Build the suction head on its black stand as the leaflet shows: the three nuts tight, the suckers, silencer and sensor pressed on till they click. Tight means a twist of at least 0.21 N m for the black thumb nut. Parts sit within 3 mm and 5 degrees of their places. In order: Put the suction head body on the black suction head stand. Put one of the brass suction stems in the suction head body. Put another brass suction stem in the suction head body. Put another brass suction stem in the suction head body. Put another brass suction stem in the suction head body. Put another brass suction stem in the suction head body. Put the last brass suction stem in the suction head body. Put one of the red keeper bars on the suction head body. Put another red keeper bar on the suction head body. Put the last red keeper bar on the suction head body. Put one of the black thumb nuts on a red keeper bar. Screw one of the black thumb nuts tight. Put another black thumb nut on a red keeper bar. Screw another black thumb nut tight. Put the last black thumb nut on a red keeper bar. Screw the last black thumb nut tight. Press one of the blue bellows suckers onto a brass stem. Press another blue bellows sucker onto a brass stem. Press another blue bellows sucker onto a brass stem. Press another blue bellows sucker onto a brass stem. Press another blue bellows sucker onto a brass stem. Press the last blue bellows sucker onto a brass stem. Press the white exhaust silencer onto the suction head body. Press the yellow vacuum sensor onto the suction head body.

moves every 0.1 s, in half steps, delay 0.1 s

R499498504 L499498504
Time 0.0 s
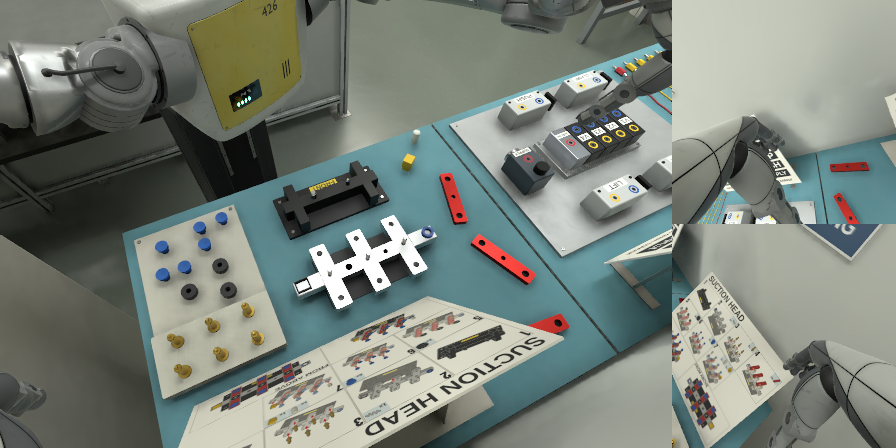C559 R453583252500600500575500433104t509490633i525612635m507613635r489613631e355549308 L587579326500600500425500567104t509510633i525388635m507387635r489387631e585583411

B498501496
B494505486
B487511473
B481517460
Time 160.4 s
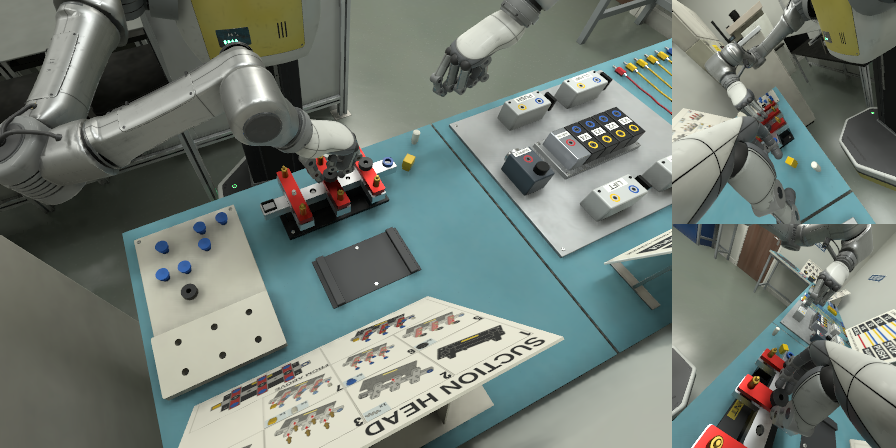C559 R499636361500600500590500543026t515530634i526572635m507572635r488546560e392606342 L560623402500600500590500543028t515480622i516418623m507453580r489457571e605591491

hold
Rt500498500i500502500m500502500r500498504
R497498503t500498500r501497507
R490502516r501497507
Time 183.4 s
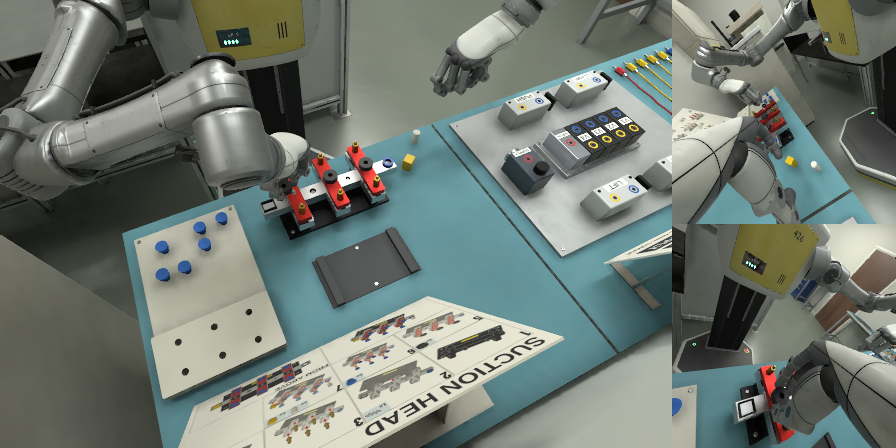C559 R481632352499600500533501594019t516534633i526570635m507568634r489547560e394602342 L560623402500600500590500543028t515480622i516418623m507453580r489457571e605591491

R507510510t500514496
R499508503499498498500t500514496
Rt500514496
Rt500514496
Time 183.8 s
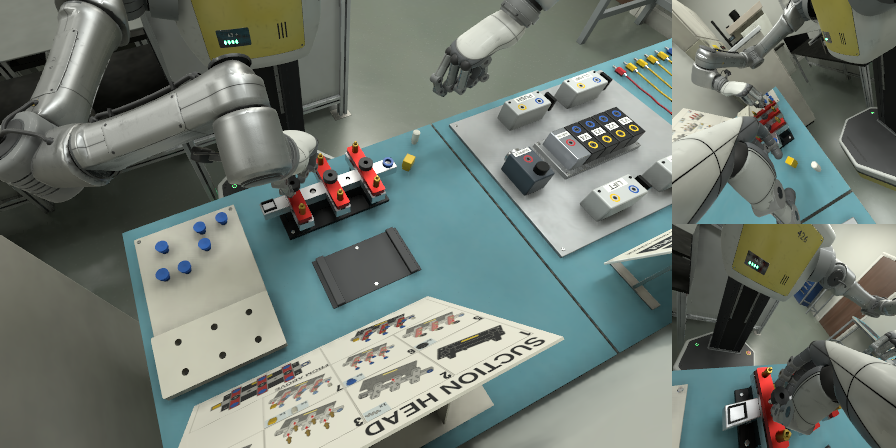C559 R483634353500600500530500595019t516534633i526570635m507568634r489547560e395603342 L560623402500600500590500543028t515480622i516418623m507453580r489457571e605591491

Rt500514496
Rt500514496
Rt500514496
Rt500514496
Rt500514496
Rt500514496
Rt500514496
Rt500514496i498492498
Rt500514496
Rt500514496
R497500503t500514496
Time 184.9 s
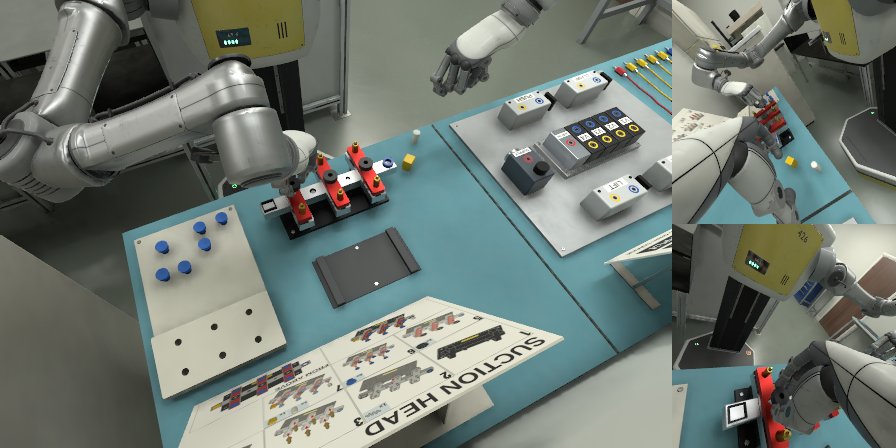C559 R482634353500600500530500595019t516534633i526570635m507568634r489547560e395603342 L560623402500600500590500543028t515480622i516418623m507453580r489457571e605591491

R495504504t500514496
R494508502t500514496
R494510502t500514496
R497508503t500514496e500498500
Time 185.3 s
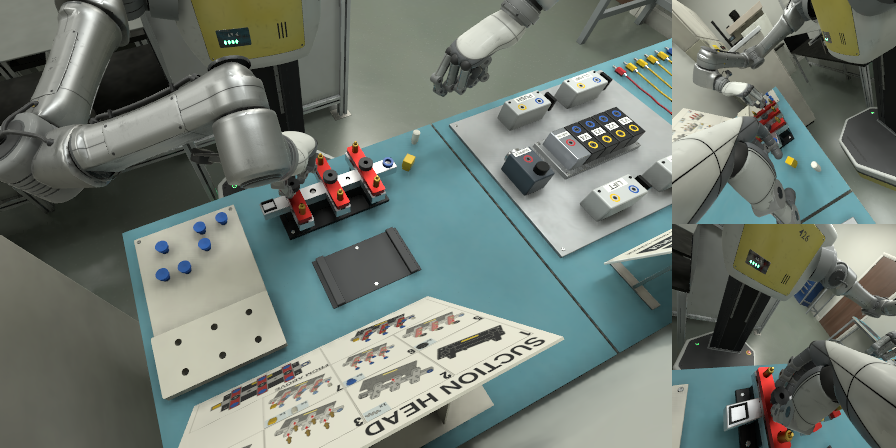C559 R482635353500600500530500595019t516533633i526570635m507568634r489547560e395605342 L560623402500600500590500543028t515480622i516418623m507453580r489457571e605591491

R501506504t500514496
R501504504500500500500t500514496
R499506503t500514496
Rt500515496m500494499
